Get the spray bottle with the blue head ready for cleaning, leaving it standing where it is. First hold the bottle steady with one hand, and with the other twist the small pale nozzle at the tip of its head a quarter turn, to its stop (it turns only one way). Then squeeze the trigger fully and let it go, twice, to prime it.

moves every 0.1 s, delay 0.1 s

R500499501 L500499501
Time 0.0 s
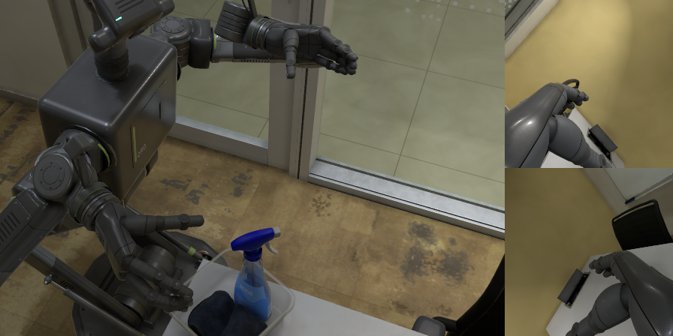C549 R476672361598518494493502400096t515488623i521606624m504606625r487607622l472604602e377709357 L527672462531501405405503469096t515512623i521394624m504394625r487393622l472396602e530722543

hold
Li501500500r500511501l500502501
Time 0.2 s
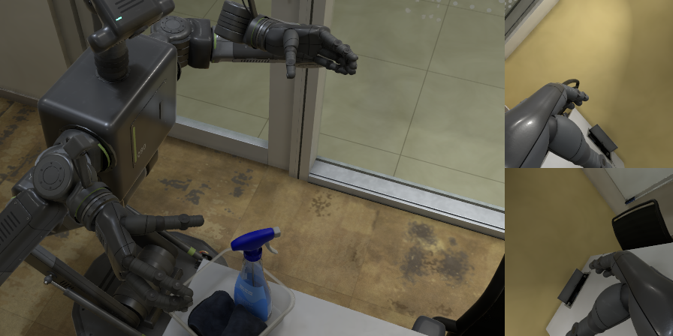C549 R476672361598518494493502400096t515488623i521606624m504606625r487607622l472604602e377709357 L527672462531501405405503469096t515512623i521394624m504394625r487393622l472396602e530722543

Li502500500m501500500r500542494l502524507
Li502500500m502500500r502563467l506554496
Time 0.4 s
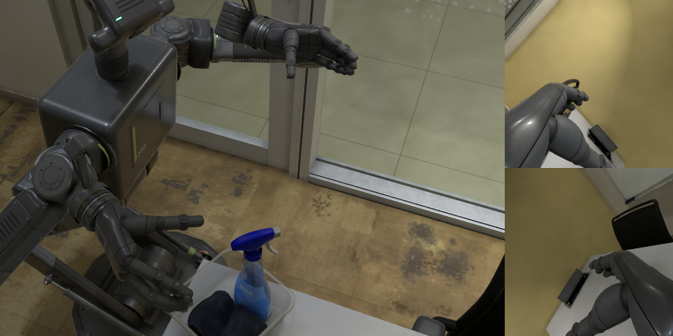C549 R476672361598518494493502400096t515488623i521606624m504606625r487607622l472604602e377709357 L527672462531502405405503469096t515512623i522395624m504394625r487402622l472398604e530722543

Lr503549448l507560468
Ll505537455
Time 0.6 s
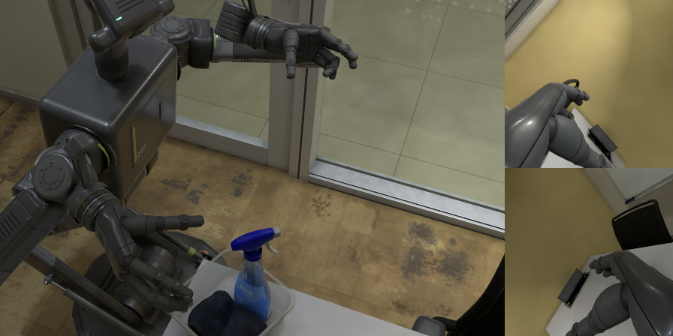C549 R476672361598518494493502400096t515488623i521606624m504606625r487607622l472604602e377709357 L527672462531502405405503469096t515512623i523395624m505394625r489451601l476440605e530722543

Ll501510466
hold
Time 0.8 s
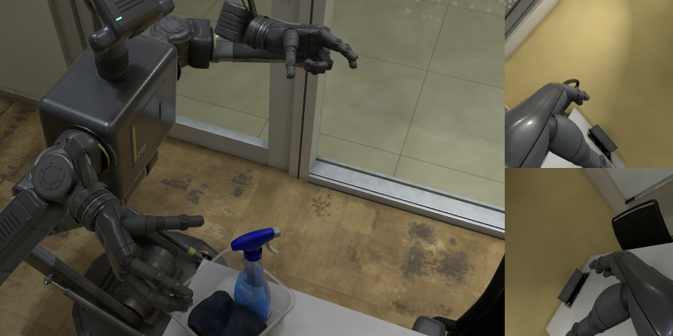C549 R476672361598518494493502400096t515488623i521606624m504606625r487607622l472604602e377709357 L527672462531502405405503469096t515512623i523394624m506394625r490460572l479463569e530722543

Li500502501r500499495l500499494
R501502502500498501500t500505501i500495501m500495500r500495500l500497502 L501502500500502500500t500494501i500509501m500506500
